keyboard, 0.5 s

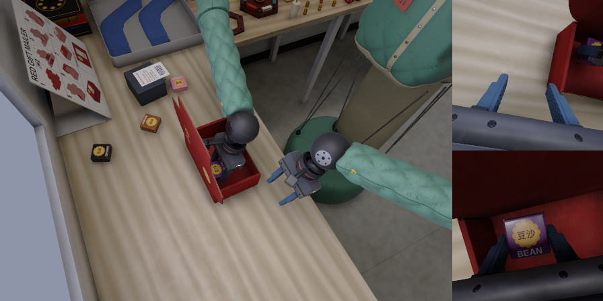R 18 852 413, -28 95 -13, -43 0 90, 58. L 183 778 315, -41 90 -11, -43 -9 90, 60. Base. Camera 1694, 4 87 49, 100 -5 0

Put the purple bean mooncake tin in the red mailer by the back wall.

R> d2 f12 z13 L> w1
